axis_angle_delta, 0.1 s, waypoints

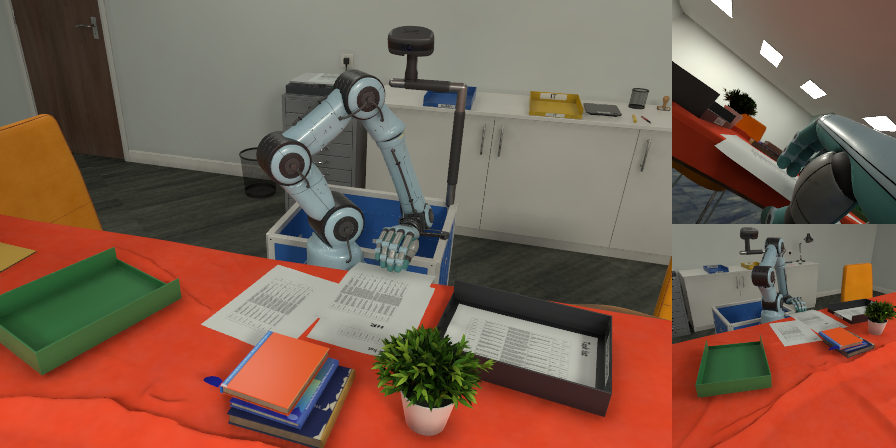R 328 195 -4, 80 -7 -60, 60 -5 80, 49, tips 18 21 148, 24 89 149, 5 87 149, -15 88 145, -33 90 130. Camera 1535 404 730, -86 -27 -44, -30 95 1

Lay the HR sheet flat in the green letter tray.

position: 0.0 -0.1 0.3; rotation: -0.04 -1.00 0.02 1.6; gripper: 3.3; thumb: 0.0 0.9 0.0; index: 0.1 -0.9 0.0; middle: 0.0 -0.7 0.0; ring: 0.0 -0.7 0.0; little: 0.0 -0.8 0.0
